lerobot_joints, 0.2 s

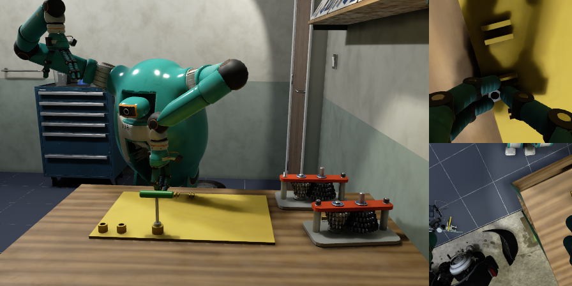R joints 106 72 -46 115 126 -115 -11, 315 -198 402, 0 0 -100, 0 100 0, 126, tips 0 -75 146, 12 74 147, -12 74 147. L joints 96 70 -111 135 -107 59 93, 303 218 26, 1 1 -100, 99 11 2, 2, tips 0 8 145, 12 -8 146, -12 -14 146. Torso joints 480. Base. Camera 1348 933 507, -87 -42 -24, -44 90 1
{"right_j1.pos": 106.5, "right_j2.pos": 71.7, "right_j3.pos": -46.0, "right_j4.pos": 114.6, "right_j5.pos": 125.9, "right_j6.pos": -115.1, "right_j7.pos": -10.6, "right_grip.pos": 100, "right_thumb_x.pos": 0.0, "right_thumb_y.pos": -74.9, "right_thumb_z.pos": 145.6, "right_index_x.pos": 11.5, "right_index_y.pos": 73.6, "right_index_z.pos": 146.7, "right_middle_x.pos": -11.5, "right_middle_y.pos": 73.6, "right_middle_z.pos": 146.7, "left_j1.pos": 96.4, "left_j2.pos": 70.4, "left_j3.pos": -111.0, "left_j4.pos": 135.2, "left_j5.pos": -107.3, "left_j6.pos": 58.6, "left_j7.pos": 93.3, "left_grip.pos": 2, "left_thumb_x.pos": 0.0, "left_thumb_y.pos": 8.3, "left_thumb_z.pos": 145.2, "left_index_x.pos": 11.5, "left_index_y.pos": -8.0, "left_index_z.pos": 146.1, "left_middle_x.pos": -11.5, "left_middle_y.pos": -13.7, "left_middle_z.pos": 146.1, "t1.pos": 479.8, "forward.pos": 0.0, "left.pos": 0.0, "turn_left.pos": 0.0}

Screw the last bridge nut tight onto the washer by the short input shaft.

{"right_j1.pos": 106.5, "right_j2.pos": 71.7, "right_j3.pos": -46.0, "right_j4.pos": 114.6, "right_j5.pos": 125.9, "right_j6.pos": -115.1, "right_j7.pos": -10.6, "right_grip.pos": 100, "right_thumb_x.pos": 0.0, "right_thumb_y.pos": -74.9, "right_thumb_z.pos": 145.6, "right_index_x.pos": 11.5, "right_index_y.pos": 73.6, "right_index_z.pos": 146.8, "right_middle_x.pos": -11.5, "right_middle_y.pos": 73.6, "right_middle_z.pos": 146.8, "left_j1.pos": 96.7, "left_j2.pos": 70.8, "left_j3.pos": -110.9, "left_j4.pos": 135.4, "left_j5.pos": -107.0, "left_j6.pos": 58.8, "left_j7.pos": 93.1, "left_grip.pos": 0, "left_thumb_x.pos": 0.0, "left_thumb_y.pos": 2.1, "left_thumb_z.pos": 142.7, "left_index_x.pos": 11.5, "left_index_y.pos": -3.1, "left_index_z.pos": 144.2, "left_middle_x.pos": -11.5, "left_middle_y.pos": -9.7, "left_middle_z.pos": 144.7, "t1.pos": 479.8, "forward.pos": -0.1, "left.pos": 0.2, "turn_left.pos": 0.0}
